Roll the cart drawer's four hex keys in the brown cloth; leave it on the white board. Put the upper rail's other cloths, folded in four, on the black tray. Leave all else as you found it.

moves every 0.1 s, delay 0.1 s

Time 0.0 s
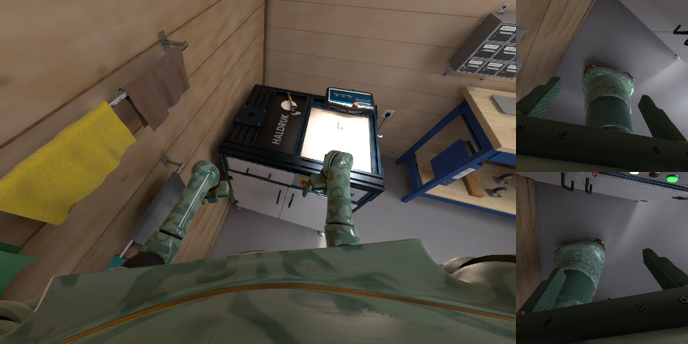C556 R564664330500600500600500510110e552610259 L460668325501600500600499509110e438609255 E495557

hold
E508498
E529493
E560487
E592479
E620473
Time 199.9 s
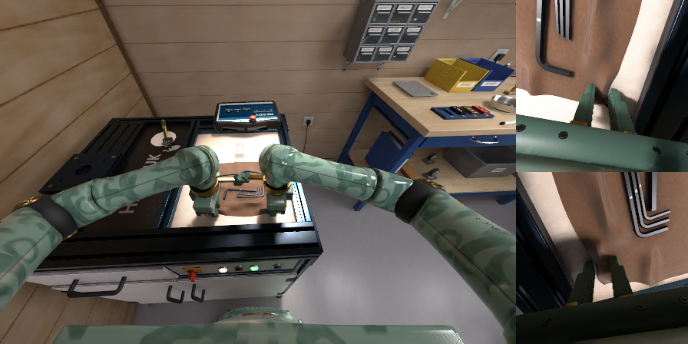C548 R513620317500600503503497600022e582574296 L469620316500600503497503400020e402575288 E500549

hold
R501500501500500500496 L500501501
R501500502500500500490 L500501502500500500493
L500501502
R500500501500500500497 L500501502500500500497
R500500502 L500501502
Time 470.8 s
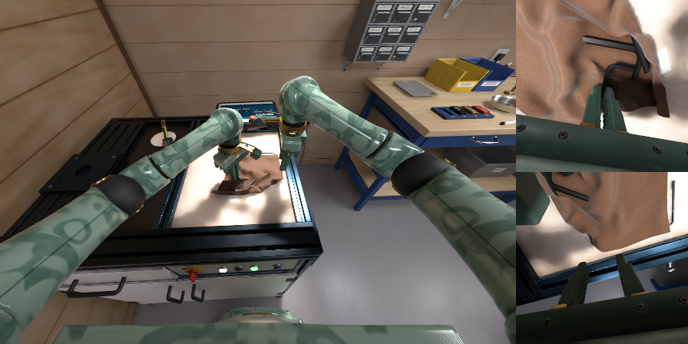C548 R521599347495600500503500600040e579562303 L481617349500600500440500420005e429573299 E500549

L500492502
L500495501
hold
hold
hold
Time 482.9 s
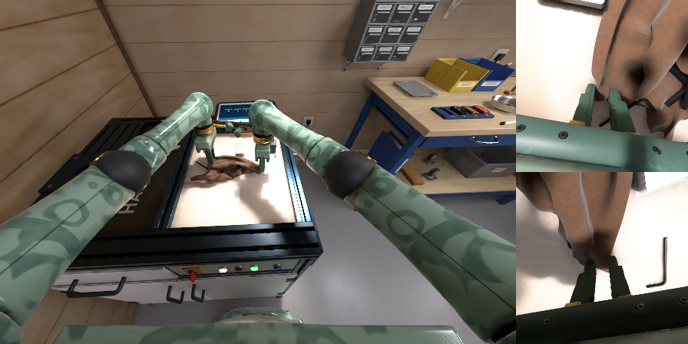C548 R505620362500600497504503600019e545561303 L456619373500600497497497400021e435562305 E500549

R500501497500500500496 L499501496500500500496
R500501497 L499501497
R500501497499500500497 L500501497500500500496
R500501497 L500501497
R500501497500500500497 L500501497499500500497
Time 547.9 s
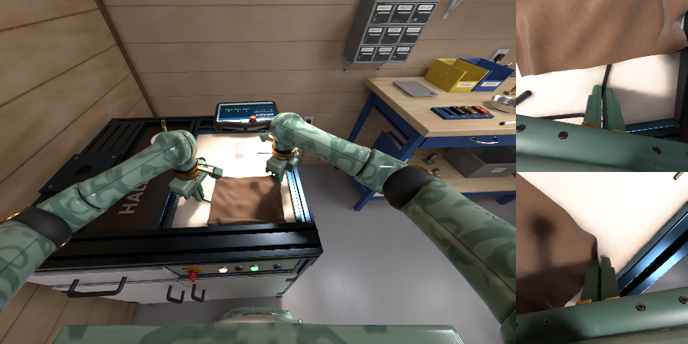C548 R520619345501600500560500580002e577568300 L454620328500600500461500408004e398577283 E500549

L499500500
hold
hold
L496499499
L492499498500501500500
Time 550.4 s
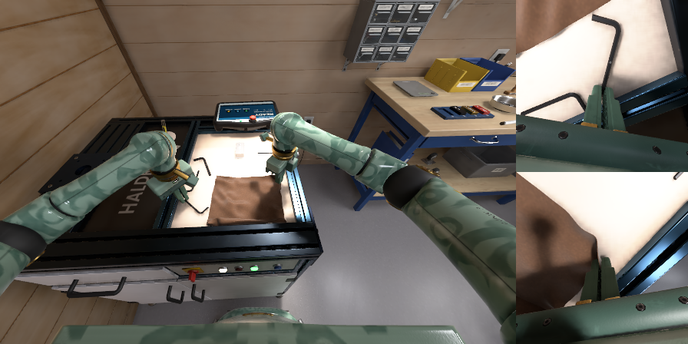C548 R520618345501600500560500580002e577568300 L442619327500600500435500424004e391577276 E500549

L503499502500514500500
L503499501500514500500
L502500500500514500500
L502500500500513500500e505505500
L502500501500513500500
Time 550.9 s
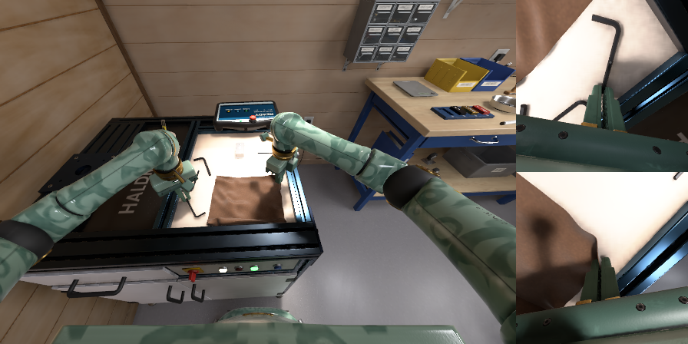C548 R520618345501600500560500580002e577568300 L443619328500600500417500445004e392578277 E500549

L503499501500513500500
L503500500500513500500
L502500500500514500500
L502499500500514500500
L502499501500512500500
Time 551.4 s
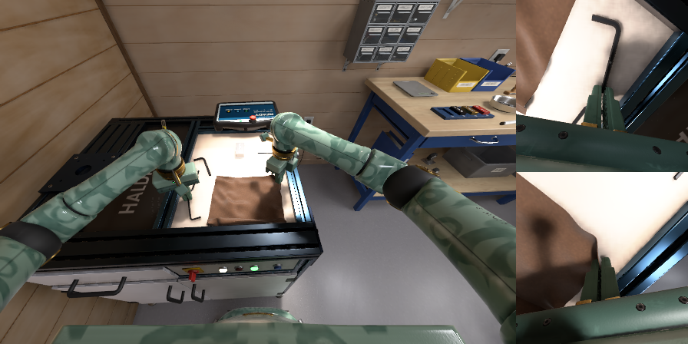C548 R520618345501600500560500580002e577568300 L444619328500600500405500468004e394580278 E500549

L502500501500507500500
L501501500500503500510
L500501499500500500504
L500500499500500500508
hold
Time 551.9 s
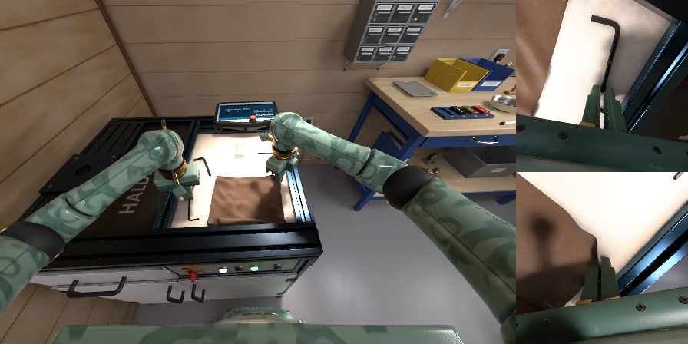C548 R520618345501600500560500580002e577568300 L445620329500600500403500477006e395580278 E500549

hold
hold
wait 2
L501494500500497500500
L502489500500495500504
L502487500500494500500
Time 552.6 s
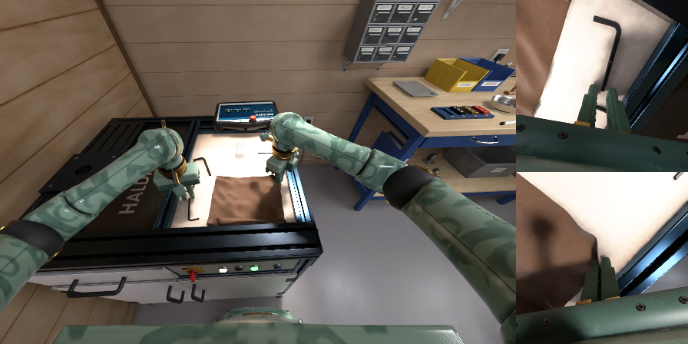C548 R520618345501600500560500580002e577568300 L445619329500600500403500476014e395580278 E500549

L503488501500493500500
L506491505501489500500
L509496508500485500504e509498509
L511499509500483500500
L511499509500483500500
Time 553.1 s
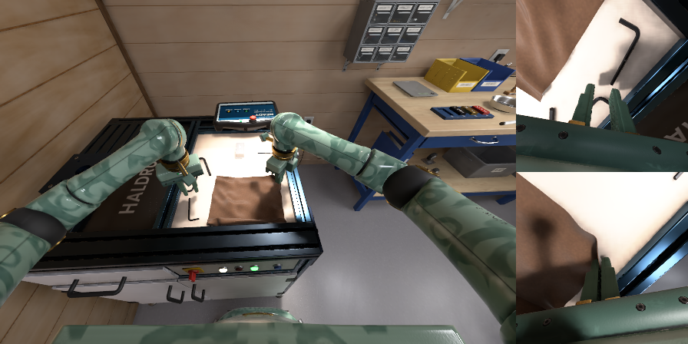C548 R520619345501600500560500580002e577568301 L448614331500600500411500455022e396576282 E500549

L511498508500483500500
L511498508501482500504
L511499508501482500500
L510499509500483500500
L510499509500483500500
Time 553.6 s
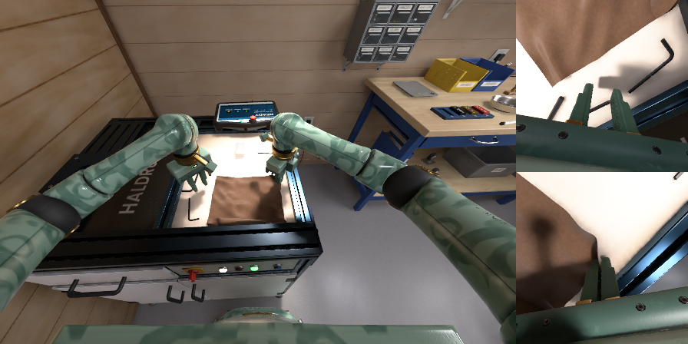C548 R520619345501600500560500580002e577568300 L454614336500600500431500428026e401574288 E500549

L511498509501482500504
L511498508501483500500
L511498508500483499500
L510499509500482499500e511499507
L510499509500483500504e512499507
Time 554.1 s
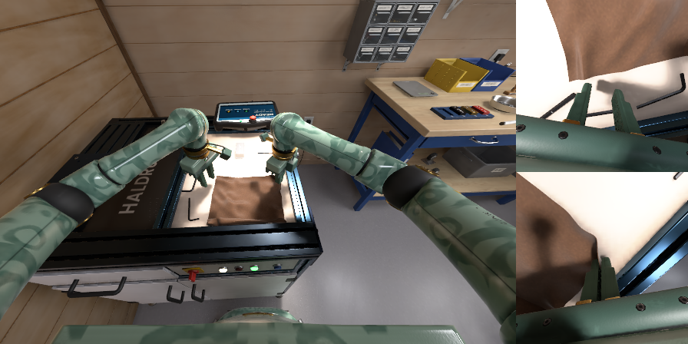C548 R520619345501600500560500580002e577568300 L460613341500600500459500409030e407571293 E500549

L511498508501483500500e512497507
L511498508501483500500e511496507
L511499508500483500500e511496507
L509499508500484500500e511496507
L506499505501490500500
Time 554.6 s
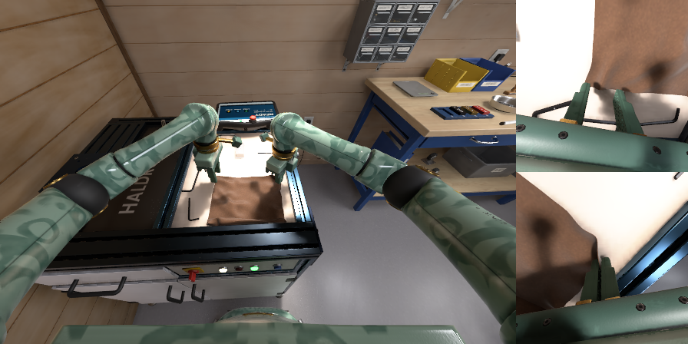C548 R520619345501600500560500580002e577568300 L466613346500600500491499400034e414570297 E500549

L502499501501497500503
hold
L500499500500500500500
L500499500
hold
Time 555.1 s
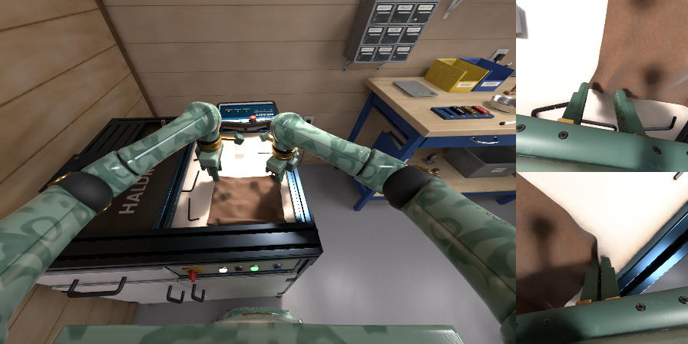C548 R520619345501600500560500580002e577568300 L467613347500600500497500400037e415569298 E500549

hold
L499505501499500500500
L498511502498500500500
L499513502498500500500
L499512502498500500500
L499509501
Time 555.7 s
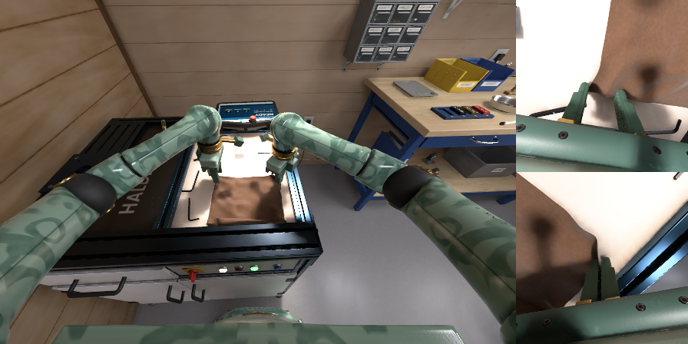C548 R520619345501600500560500580002e577568300 L467616348500600498497498400037e417571297 E500549

L500505500
L500504500
L500504500500500500497
L500502500500500500509
L500502499
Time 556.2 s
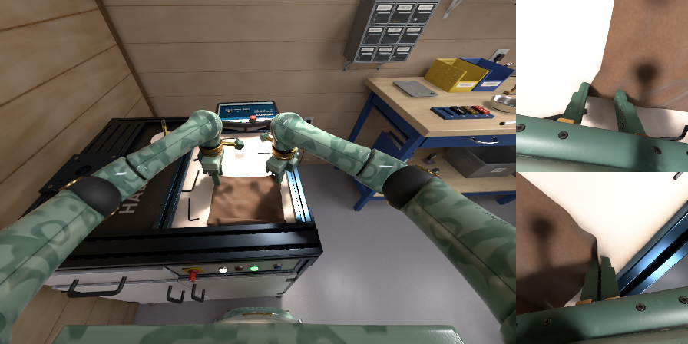C548 R520619345501600500560500580002e577568301 L466620349500600497497497400035e418572297 E500549

hold
hold
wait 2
L500502498500500500496
L500502497500500500492
L499502497
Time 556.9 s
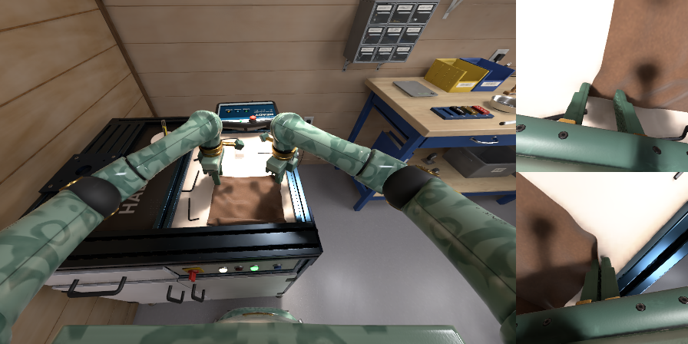C548 R520619345501600500560500580002e577568301 L466620349500600497497497400035e418572297 E500549

L499501496499500500496
L500501496
L500501497499500500496
L500501496
L500501496500500500496
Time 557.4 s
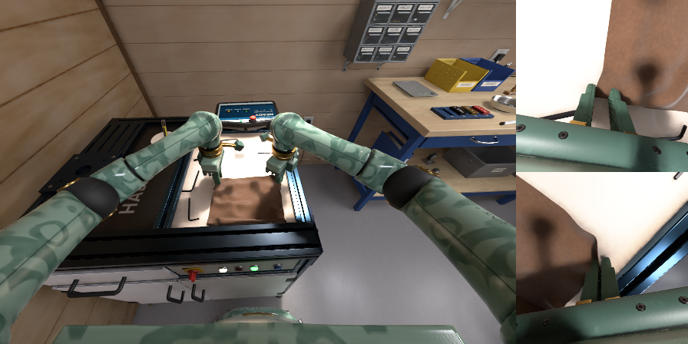C548 R520619345501600500560500580002e577568300 L466620348500600497497497400020e417572297 E500549

L499501497
L499501497500500500496
L500501497
L500501497499500500497
L500501496
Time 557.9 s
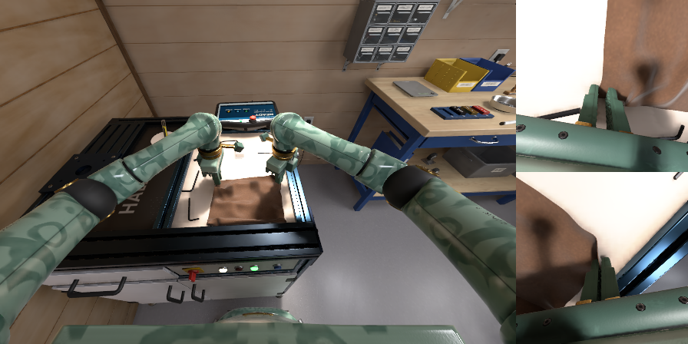C548 R520619345501600500560500580002e577568300 L466620346500600497497497400012e416573296 E500549

L499501496500500500497
L499501497
L500501497
L500501497
L500501497
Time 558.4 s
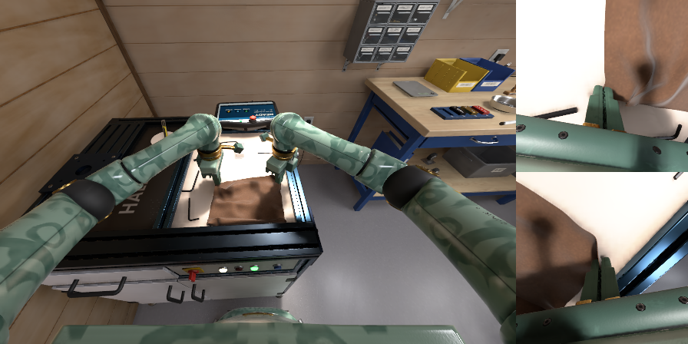C548 R520619345501600500560500580002e577568301 L466620345500600497497497400001e415573296 E500549

hold
hold
hold
R500500501 L500499500501500500500
R500500502 L500497502
R500500503 L500496503502500500500
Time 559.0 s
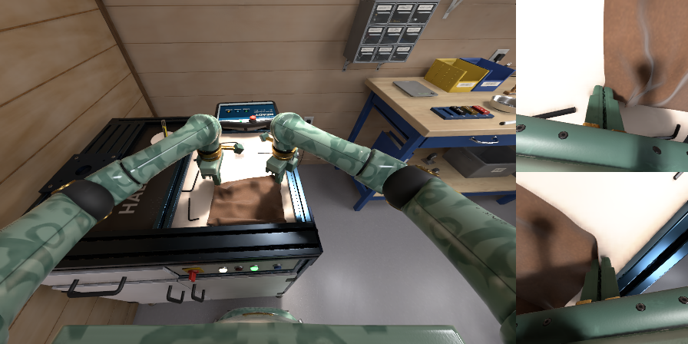C548 R520619345501600500560500580002e577568301 L466620345500600498497498400001e415573295 E500549

R500500504501500500500 L500495504503500500495
R500499508502499499500 L499497508504500500500
R500499513504498498500 L499499514505500500500
R499500516505498497500 L499500516505500500500
R499500517505498497500 L499499516505500500500
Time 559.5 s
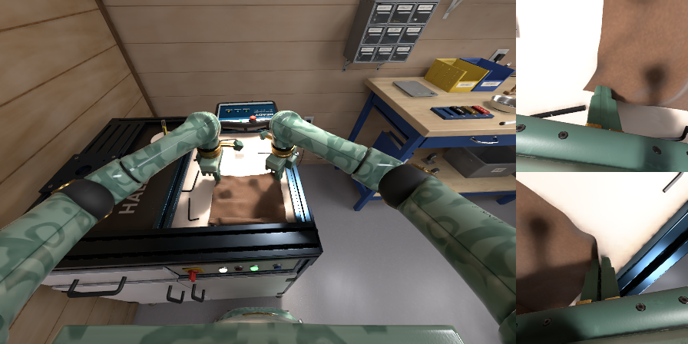C548 R520619349502600503559496581002e575568301 L466619349500600503497503400000e415573296 E500549

R499499516505498497500 L499499516506500500500
R499499516505498497500 L499499516506500500500
R499500516505497497500 L499500516506500500500
R499500517505497497500 L499500516506500500500
R499499516505498497500 L499499516506500500500
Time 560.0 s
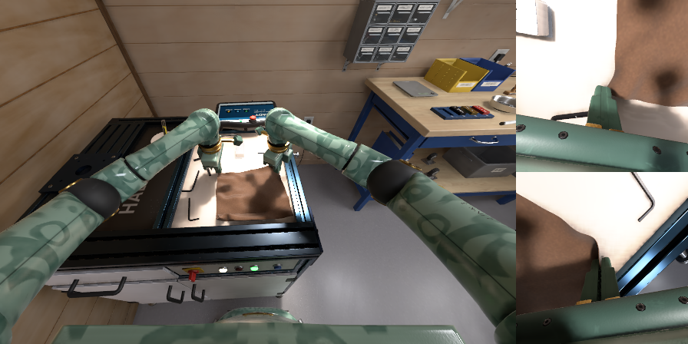C548 R519619358508599511555486583002e568566303 L466619358500599513497513401000e418573297 E500549

R498499515505498497500 L500499515506500499500
R499499509 L500499509
hold
R500499500501500500500
hold
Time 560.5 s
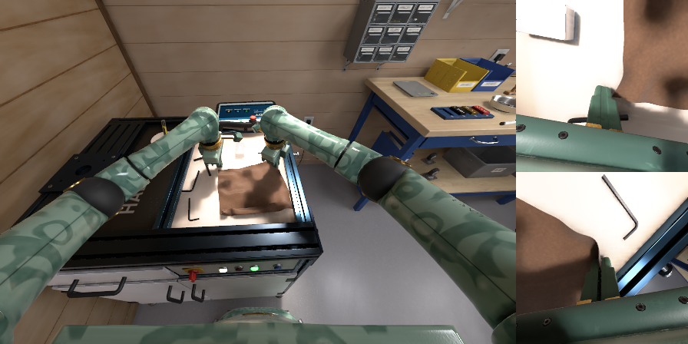C548 R519619364511598517552480583002e564565303 L466618364501598520497520402000e419573297 E500549

hold
hold
L501496496498500501512
L502493493495500501524
L502491492493500500500
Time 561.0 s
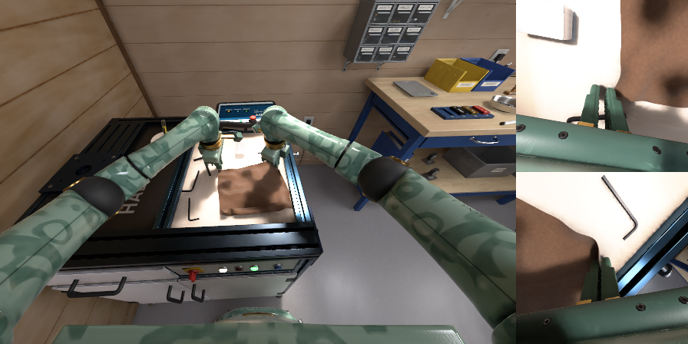C548 R519619364511598518552479583002e564565303 L466618364500598519497519402009e419573297 E500549

L502492491493500500508
L502497491492500500500
L502502490491500500508
L502503489491500500500
L502503490491500500500
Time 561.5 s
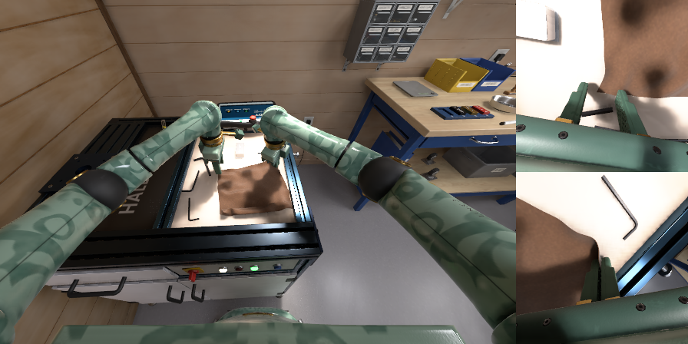C548 R519619364511598518552479583002e564565303 L467616358500600503497503400040e422570300 E500549

L502503494
L501504497e504505499
L500505499
L499505500
L500505499
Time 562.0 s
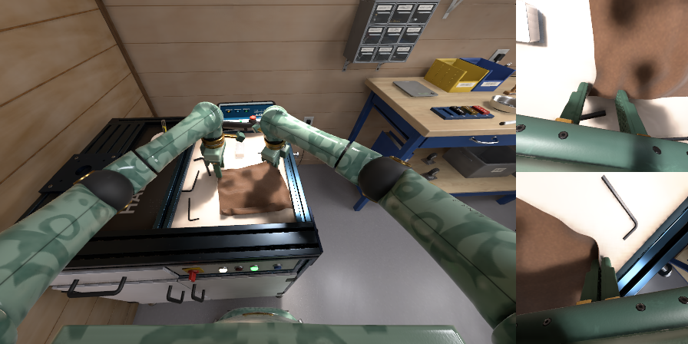C548 R519619364511598518552479583002e564565303 L467618356500600497497497400040e424570300 E500549

L500505499
hold
hold
hold
L500500499499500500496
L500500498499500500490
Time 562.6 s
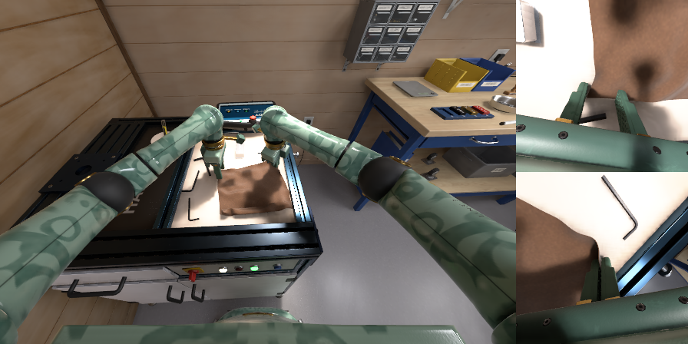C548 R519619364511598518552479583002e564565303 L467620356500600497497497400040e424571299 E500549

L500500497
L500500496500500500497
L500500496
L500500497500500500495
L500500497
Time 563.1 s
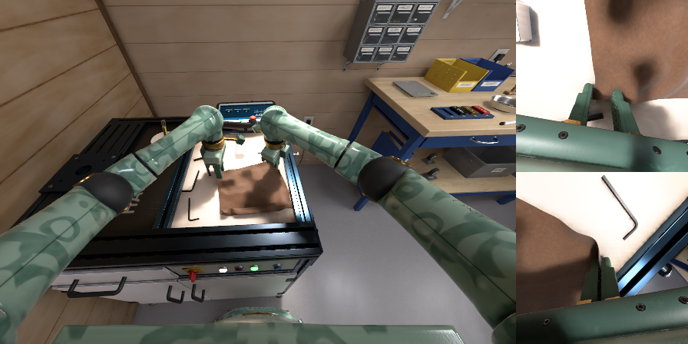C548 R519619364511598518552479583002e564565303 L467620355500600496497496400027e424572299 E500549

L500500497500500500495
L499500497
L499500497500500501496
L500500497
L500500497500500500496
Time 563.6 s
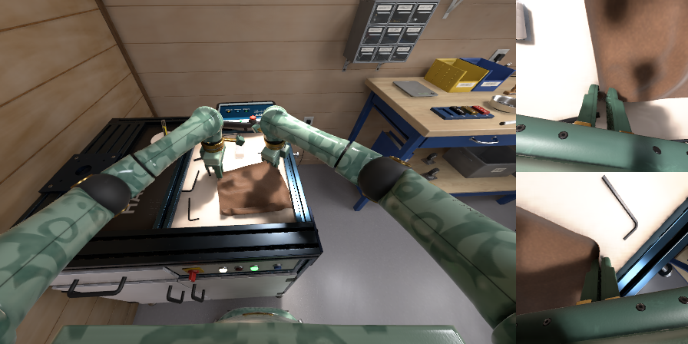C548 R519619364511598518552479583002e564565303 L467620354500600496497496400013e422572299 E500549

L500500497
L499500497500500500497
L499500497
L500500497500500500495
L500500497
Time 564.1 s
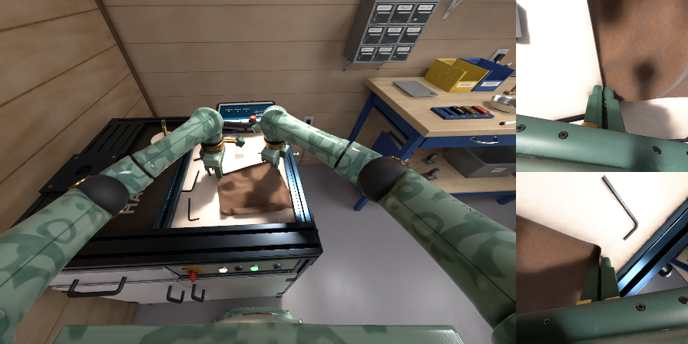C548 R519619364511598518552479583002e564565303 L467620352500600497497497400003e421572298 E500549

L499500497
hold
hold
hold
R499497496 L500496500502500501500
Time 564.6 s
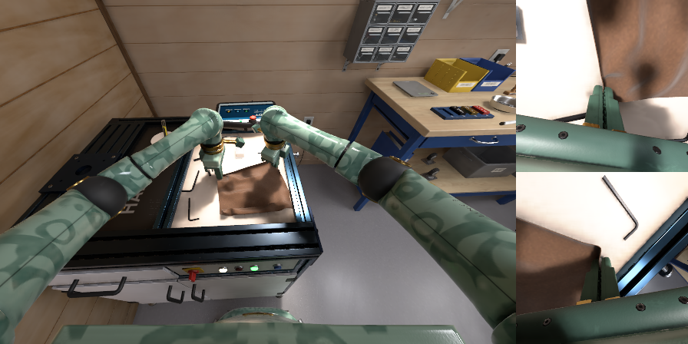C548 R519619364511598518552479583002e564565303 L467620351500600497497497400002e421573298 E500549

R498494492500499499500 L500492500504500500500
R496493491 L500491501505500500500
R495493491500498500500 L500491501504500500500
R495493491 L500491501504500500500
R496492491500499500500 L500490501505500500500
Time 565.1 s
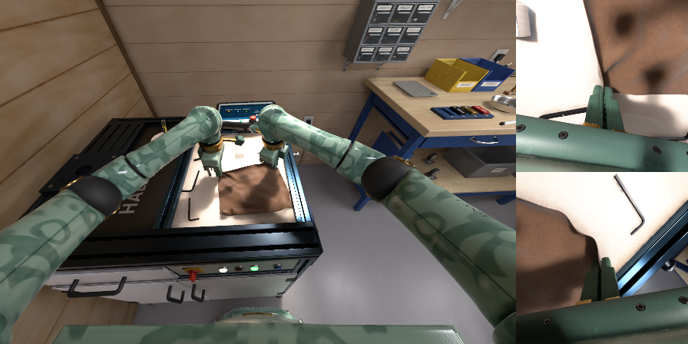C548 R517616361511598518549479584002e566565303 L467616352500600504497504400002e418572297 E500549

R497486488500498500500 L500485497504500500500
R498481484500497500500 L500480493503500500500
R499479483499496500500 L499478492503500500500
R500479483499496500500 L500479491503500500500
R499479483500497500500 L499479492503500500500
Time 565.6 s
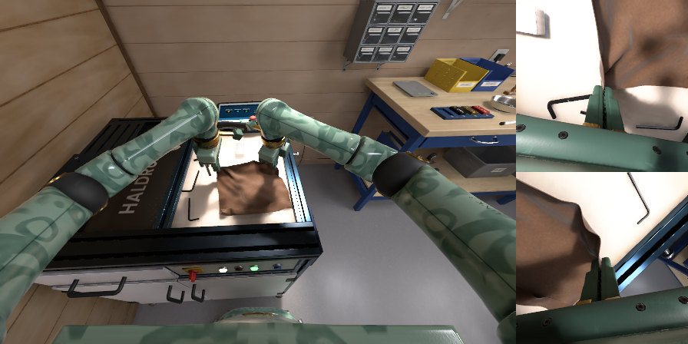C548 R516608354510598519546479586002e570563304 L467608350500599511497511401002e414569297 E500549

R499479483499497500500 L499478492503501499500
R499478483499497500500 L499479492503501500500
R499479483500497499500e506489502 L500479491503500500500
R499481483501497499500 L500481488504499500500
R499483483502497499500 L499483486505500500500
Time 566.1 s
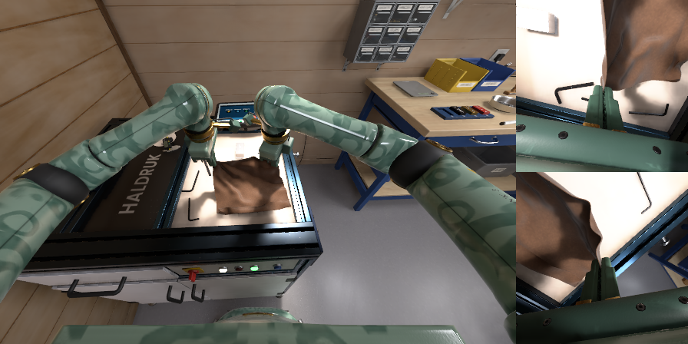C548 R515596344509597520540478589002e575556305 L466595345500598518497518402002e408563297 E500549

R499483483503497498500 L499484485504500500500
R499484482503497498500 L500484484504500500500
R500484483503498499500 L500484484505500500500e491493497
R500484483503498498500 L499483484505500500500
R499484483503497498500 L499484484504500500500
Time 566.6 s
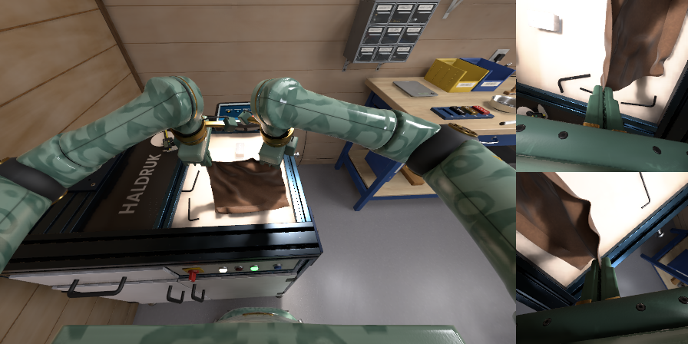C548 R515588336510596527535472589002e579549306 L466587337500596527497527404002e402557296 E500549

R499484483504497498500 L499484484504500500500
R499484483504497499500 L500484484505500500500
R500484482503498499500 L500483484505500500500
R500483483503498498500 L499483485504500500500
R499483484503497498500 L500484485504501500500
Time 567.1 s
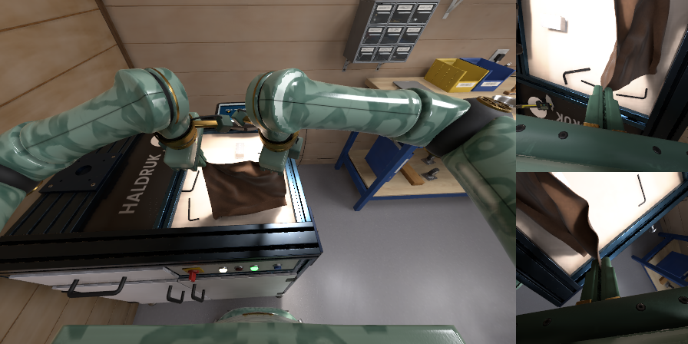C548 R514578326511593535529463588002e580538306 L465577328501593537497537407002e398550295 E500549

R499482486503497499500e498484500 L500483487503500500500
R500481489502498499500 L500480489502500499500
R500480490502498499500 L500479490502500500500
R499480490502498499500 L500479490502500500500
R499480490502498499500 L500480490502500500500e499483499
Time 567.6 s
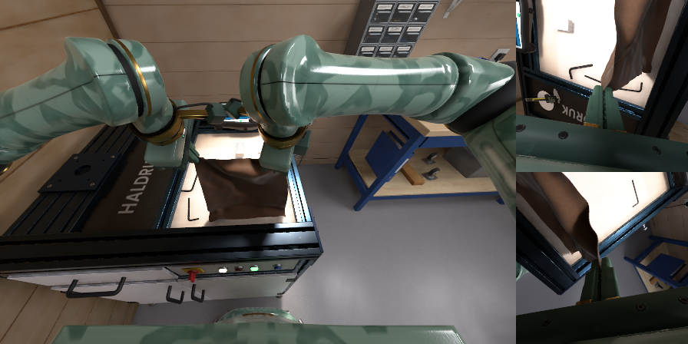C548 R514567319511591541524458587002e579526306 L465567321501591542497542409002e395539295 E500549

R500482491501498499500 L500482491502500500500e499486499
R500489494 L500489495
hold
L500499500
R500499500501500500500
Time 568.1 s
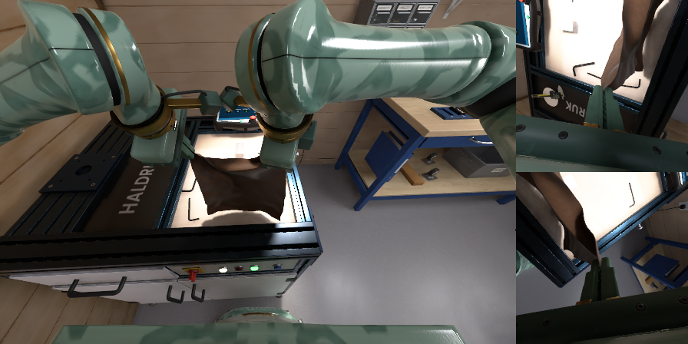C548 R514561316511590542522456587002e579519305 L465561318501590543497543410002e395533295 E500549

hold
L500499499501500500500
R500500500 L500500500
hold
hold
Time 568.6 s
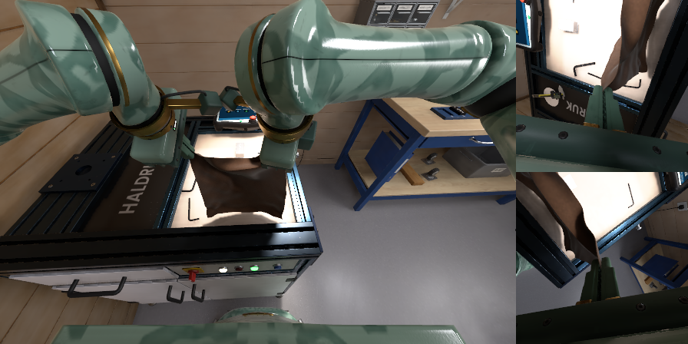C548 R514561316511590543522456587002e579519305 L465561318501590544497544410002e395533295 E500549

hold
hold
hold
hold
hold
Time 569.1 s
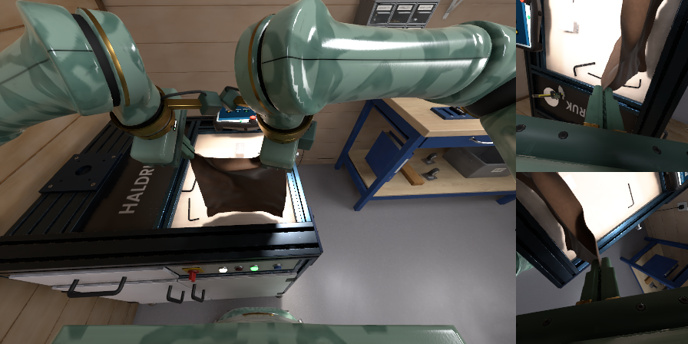C548 R514561316511590543522456587002e579519305 L465561318501590544497544410002e395533295 E500549

hold
hold
hold
hold
hold
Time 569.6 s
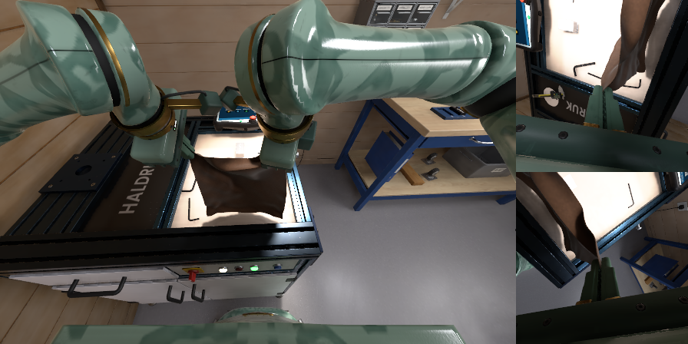C548 R514561316511590543522456587002e579519305 L465561318501590544497544410002e395533295 E500549

R500504501 L500504501
R500509503 L500508503
R500511504 L500509504
R500510504 L500510503
R501509503 L500510503
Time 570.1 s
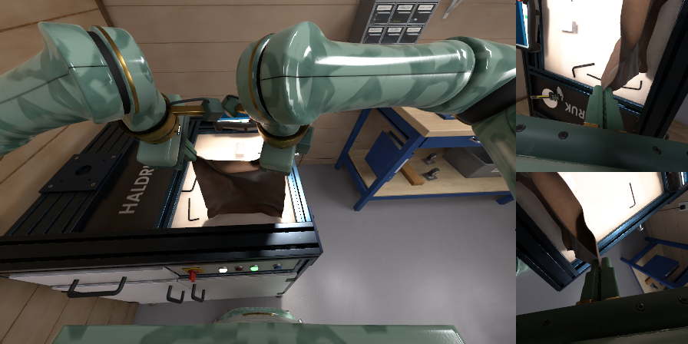C548 R513565318511590543522456587002e579522305 L465564320501590544497544410002e395536295 E500549

R501510504e501514502 L500510504
R500513509e502520503 L500512508
R500515513501502500500e500521503 L501515513501500500500
R501516515e500520502 L501516515
R501516515501502500500 L500515515502500500500
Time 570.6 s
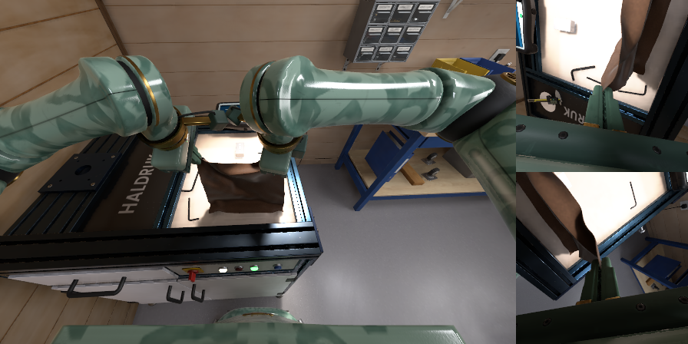C548 R514572323512589543523455586002e579530306 L465572325501590544497544410002e396543295 E500549

R501515514501502500500 L500515514
R501515514501502500500 L500516514
R501516515501502500500 L500516515502500500500e505524496
R501516515502502500500 L500516515e505524496
R501515514502502500500 L500516514e505521496
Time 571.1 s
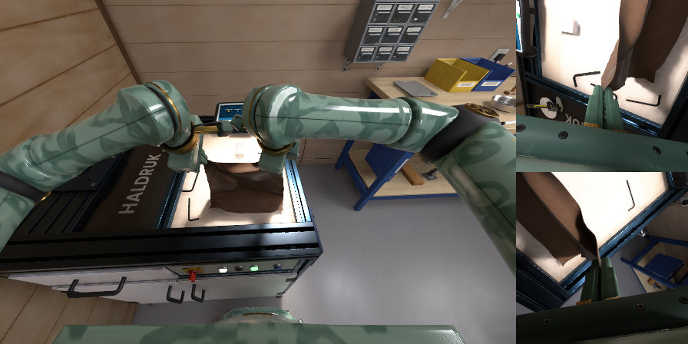C548 R515582332514589543526454585002e579541307 L465581333501589546497546411002e398555294 E500549

R500515514501502500500 L501516514501500500500
R500516515501502500500 L501515515502500500500
R501517515502503500500 L500516515
R501516515e496520497 L500516515502500500500
R501516515501502499500e496520497 L500516515
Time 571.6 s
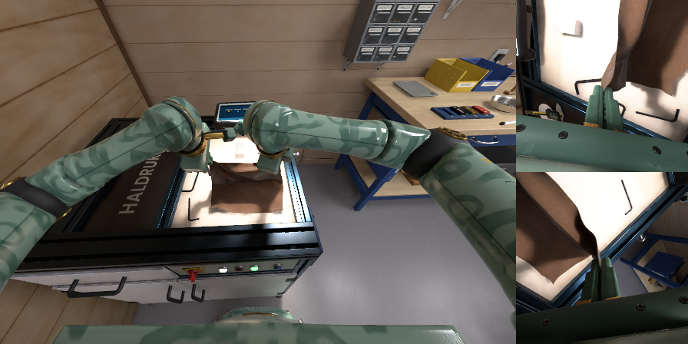C548 R515591340517588545530452583002e577551306 L466590342501588547497547412002e401566292 E500549

R501516516501502499500 L500516515
R501515516502502500500 L501516515502500499500
R501515515502502500500 L501516515
R501516515502502500500 L500516514
R500516515502502500500 L500516515502500500500
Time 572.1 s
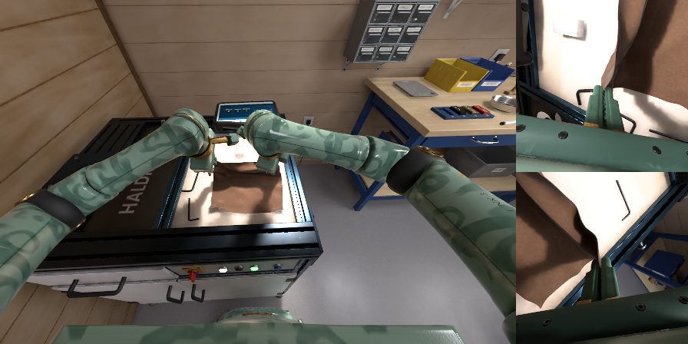C548 R516599348519587545533451581002e574560304 L466599350501587549497549413002e404573290 E500549

R500516515501502500500 L501516515
R501513512501502500500 L500513511
R501511508501502500500 L500511507
R500510506502502500500 L501510506502500500500
R500510506502502500500 L501510507
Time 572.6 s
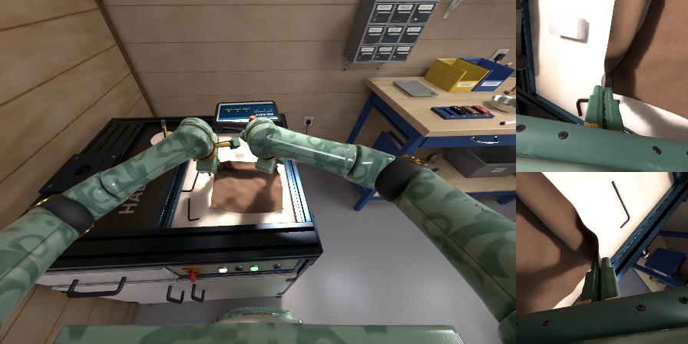C548 R516607355522586545536450579002e571564303 L466607357501587550497550413002e406576289 E500549

R500510507501502500500 L500510507
R501510507501502500500 L500510506501500500500
R501510507501502500500 L500510506
R500510507501502500500 L500510506502500500500
R500510506501502500500 L500510506
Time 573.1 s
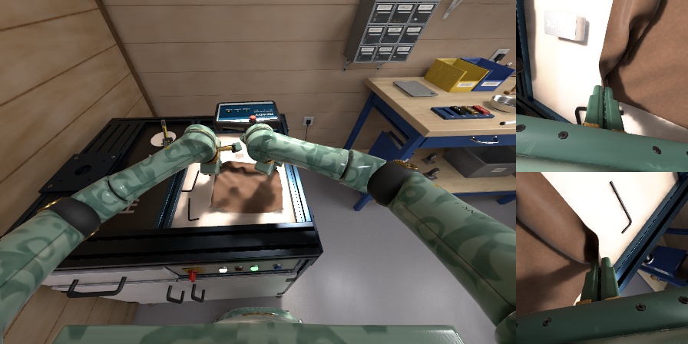C548 R516614360525585546539448576002e569567302 L466613361501586552497552415002e408578289 E500549

R501509506501502500500 L500510506
R501505504 L500505504
L500501501
hold
hold
hold
